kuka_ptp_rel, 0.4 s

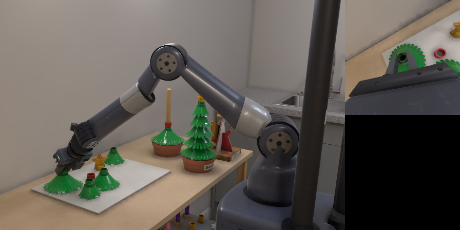R joints -21 63 66 -63 26 -93, 730 168 73, 68 -16 -71, -23 -97 -1, 25. Torso joints 566. Base. Camera -239 1067 588, 50 -83 -24, -85 -52 3

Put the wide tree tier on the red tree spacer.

PTP_REL {A1 0.85, A2 -7.71, A3 1.09, A4 10.89, A5 2.98, A6 -12.83}
GRIP(0.0)
